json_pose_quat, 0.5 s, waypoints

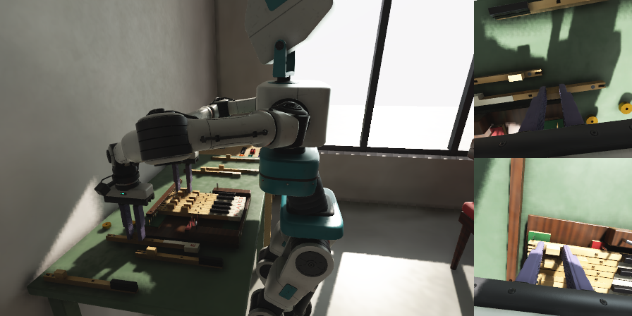R 442 7 60, 0 0 -100, -100 -3 0, 36. L 479 294 45, 0 0 -100, 100 2 0, 25. Base. Camera 48 871 525, 19 -92 -34, -98 -20 -1
{"right": {"position": [0.442, 0.007, 0.060], "rotation": [0.000, -0.718, 0.696, 0.000], "gripper": 0.036}, "left": {"position": [0.479, 0.294, 0.045], "rotation": [0.001, 0.699, 0.715, 0.000], "gripper": 0.025}, "base": [0.000, 0.000, 0.000]}

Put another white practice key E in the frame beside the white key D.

{"right": {"position": [0.448, -0.064, 0.076], "rotation": [0.000, -0.714, 0.700, -0.001]}, "left": {"position": [0.451, 0.257, 0.122], "rotation": [0.002, 0.699, 0.715, 0.000], "gripper": 0.015}}
